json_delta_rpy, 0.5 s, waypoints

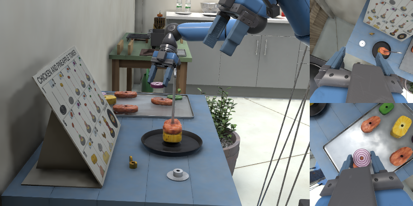R 541 -297 93, 33 48 -81, 82 -57 0, 54. L 504 325 339, 46 5 -88, 10 -100 0, 94. Base. Camera 778 1197 474, -14 -94 -30, -99 14 3

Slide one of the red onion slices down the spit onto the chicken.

{"right": {"position": {"x": 11.6, "y": 153.4, "z": 89.2}, "rotation": {"roll": -0.1, "pitch": -0.2, "yaw": -9.0}, "grip": 0.55}, "left": {"position": {"x": -0.1, "y": 0.2, "z": 0.0}}, "base": {"forward": -0.1, "left": 0.0, "turn_left": 0.0}}
